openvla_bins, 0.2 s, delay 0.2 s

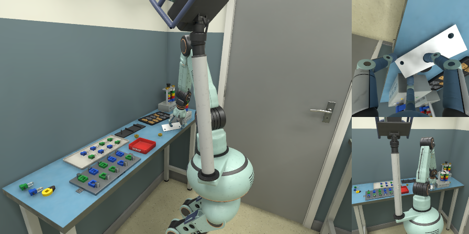R 9 54 1429, -16 78 60, -78 -48 40, 66, tips 0 -41 147, 35 21 147, -35 21 146. Base. Camera 597, 3 -93 -36

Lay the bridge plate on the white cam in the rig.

132 131 121 128 128 128 119 128 128 128 128 128 128 128 128 128 128 128 128
